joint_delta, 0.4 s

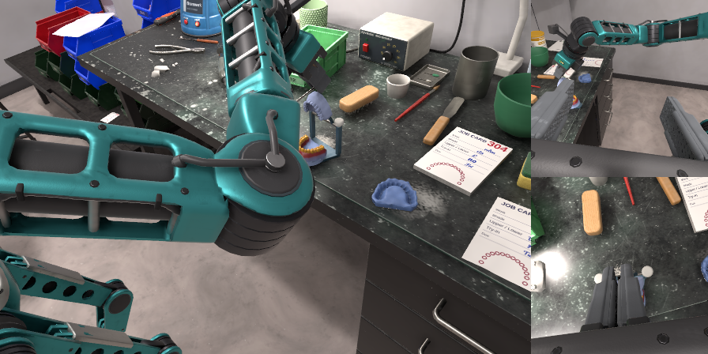R joints 59 35 -58 95 35 -84 -124, 598 -191 155, 58 -8 -81, -13 -99 0, 6. L joints 25 28 10 136 -76 88 -25, 328 115 365, 16 -96 -25, -98 -13 -14, 94. Torso joints 178. Camera 135 -576 501, 47 57 -68, 70 -70 -10

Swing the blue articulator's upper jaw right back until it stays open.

R571430517318630437392499
